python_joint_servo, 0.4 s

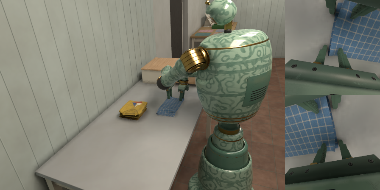R joints 44 4 -60 83 71 -111 61, 431 27 795, 5 12 -99, 58 -81 -7, 37. L joints 56 8 -59 62 84 -112 -67, 513 81 794, -9 0 -100, -56 83 5, 33. Torso joints 344. Base. Camera -748 939 1558, 81 -40 -43, -48 -87 -9
right.servo_j([0.761, 0.069, -1.056, 1.450, 1.239, -1.943, 1.057])
right.gripper.move(0.037)
left.servo_j([0.972, 0.142, -1.022, 1.079, 1.472, -1.962, -1.162])
left.gripper.move(0.033)
torso.move(0.344)
base.move(0.000, 0.000, 0.000)

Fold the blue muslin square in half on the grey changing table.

right.servo_j([0.758, 0.057, -1.060, 1.437, 1.238, -1.937, 1.058])
right.gripper.move(0.023)
left.servo_j([0.964, 0.154, -1.023, 1.092, 1.482, -1.974, -1.159])
left.gripper.move(0.022)
base.move(0.000, 0.000, -0.001)
